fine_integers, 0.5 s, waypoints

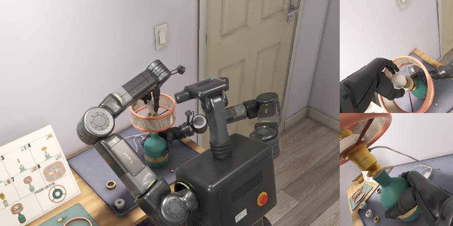R 486 -37 835, -23 91 -33, 97 25 1, 95, tips 15 -10 123, 21 104 124, 4 98 126, -13 99 122, -28 106 100. L 488 -43 1055, 0 0 -100, -98 20 0, 52, tips 15 -13 124, 24 -80 126, 6 -80 125, -10 -40 66, -21 -39 60. Base. Camera -534 694 1910, 63 -51 -58, -65 -76 -3
48592,-3736,83493,-12291,-16009,-8847,9532,1489,-951,12277,2055,10404,12407,438,9758,12561,-1274,9913,12195,-2821,10623,10049,48801,-4265,105507,19910,-24277,-5,5196,1529,-1311,12445,2414,-8011,12552,594,-8003,12528,-1024,-3974,6624,-2108,-3910,5967,0,0,0

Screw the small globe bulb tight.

48708,-3703,83534,-12331,-16011,-8830,8034,1449,-639,12290,2069,10065,12512,460,9154,12563,-1270,9612,12226,-2819,10626,10045,48725,-4197,105588,29499,-10801,10,4310,1529,-1811,12445,2414,-7512,12552,594,-7553,12528,-1038,-3980,6642,-2067,-3911,5966,-2,-3,0
